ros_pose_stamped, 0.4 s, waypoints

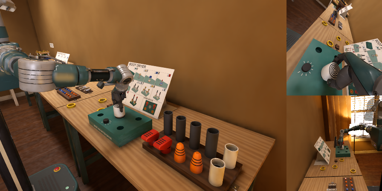R 421 -404 115, 4 -2 -100, 26 97 -1, 52, tips 15 14 124, 23 80 126, 6 80 125, -10 43 56, -22 42 51. Base. Camera -3 -1101 498, 60 70 -37, 74 -67 -5
pose: {position: {x: 0.4210, y: -0.4041, z: 0.1146}, orientation: {x: 0.130, y: 0.991, z: -0.006, w: 0.023}}
gripper: {position: 0.0516}
thumb: {thumb_x: 0.0147, thumb_y: 0.0136, thumb_z: 0.1243}
index: {index_x: 0.0234, index_y: 0.0803, index_z: 0.1256}
middle: {middle_x: 0.0059, middle_y: 0.0801, middle_z: 0.1251}
ring: {ring_x: -0.0105, ring_y: 0.0426, ring_z: 0.0556}
little: {little_x: -0.0222, little_y: 0.0420, little_z: 0.0508}
base: {forward: 0.0000, left: 0.0000, turn_left: 0.000}

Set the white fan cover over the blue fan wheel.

pose: {position: {x: 0.4210, y: -0.4041, z: 0.1046}, orientation: {x: 0.130, y: 0.991, z: -0.005, w: 0.020}}
gripper: {position: 0.0371}
thumb: {thumb_x: 0.0172, thumb_y: 0.0461, thumb_z: 0.1170}
index: {index_x: 0.0218, index_y: 0.0633, index_z: 0.1232}
middle: {middle_x: 0.0059, middle_y: 0.0640, middle_z: 0.1210}
ring: {ring_x: -0.0107, ring_y: 0.0428, ring_z: 0.0554}
little: {little_x: -0.0217, little_y: 0.0420, little_z: 0.0507}
base: {forward: 0.0000, left: -0.0001, turn_left: -0.001}
